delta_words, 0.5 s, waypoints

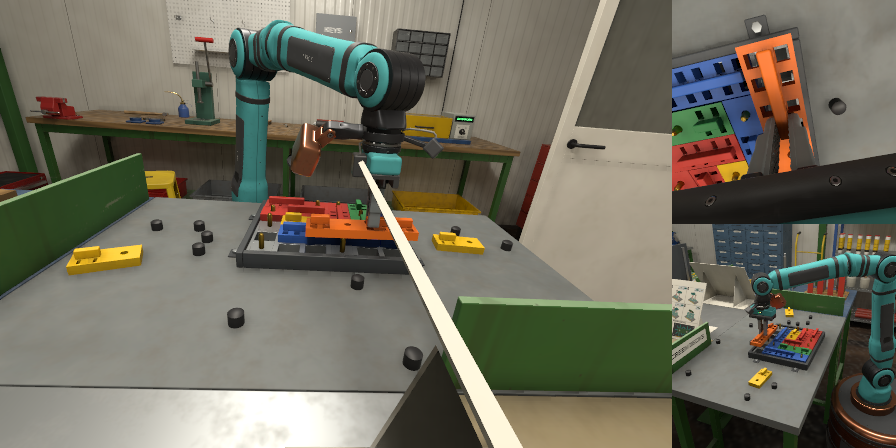R 81 209 523, 1 100 0, 5 0 -100, 11. Camera 303, 3 39 92, 100 -7 0

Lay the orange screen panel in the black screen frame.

R left 4 down 7 away 2 cw 1 close 11
